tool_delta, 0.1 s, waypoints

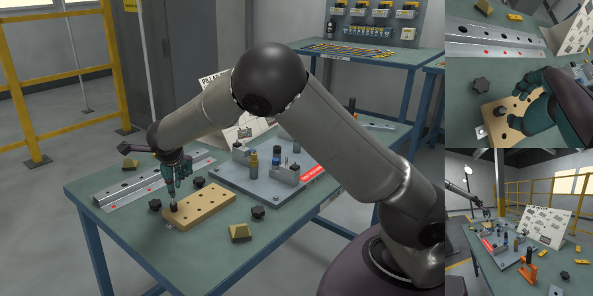R -153 518 800, 0 100 0, 1 0 100, 30, tips 15 24 124, 24 69 125, 7 70 125, -10 40 66, -21 39 60. Base. Camera 591, -2 45 89, 100 4 0

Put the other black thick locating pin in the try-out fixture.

R506496503500500500501t500499500m500500499r500500500l500501499 B500500500
